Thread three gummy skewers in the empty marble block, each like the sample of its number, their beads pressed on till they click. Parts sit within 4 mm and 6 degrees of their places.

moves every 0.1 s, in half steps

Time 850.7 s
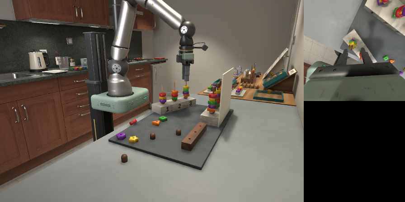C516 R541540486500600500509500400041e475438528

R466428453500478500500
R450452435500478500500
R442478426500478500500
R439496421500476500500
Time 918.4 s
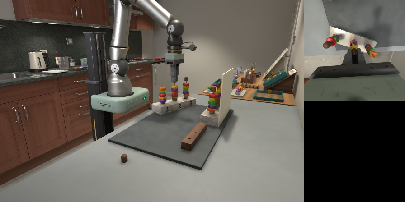C516 R527542476500600500449500414017e467436525

hold
hold
hold
R500496500
R500480500
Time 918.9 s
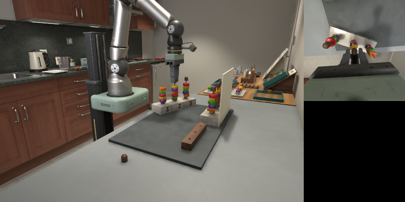C516 R527542476500600500449500414027e467436525

R500464500
R500470500
R502488501
R502498501
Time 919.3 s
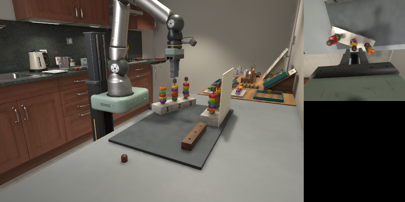C516 R527537476500600500449500414027e464436526

hold
R500500500500500500473
hold
hold
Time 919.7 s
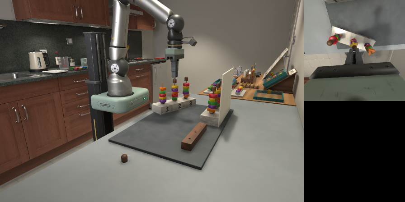C516 R527537476500600500449500414000e464436526

hold
hold
R500506500
R500512500
R500516500
